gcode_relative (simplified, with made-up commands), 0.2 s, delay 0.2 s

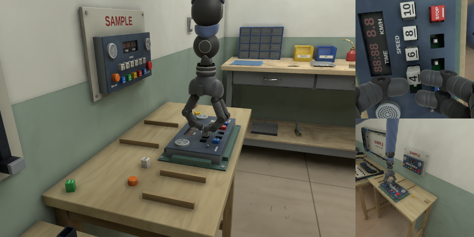R 301 -709 71, 2 1 -100, -10 99 1, 10, tips 0 -19 160, 15 15 160, -15 12 159. Base. Camera 1023 -329 404, -78 -53 -34, -55 83 -2

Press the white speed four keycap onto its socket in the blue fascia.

G91 G1 X-0.4 Y-0.8 Z-6.3 A0.0 B0.0 C0.0 S0.0
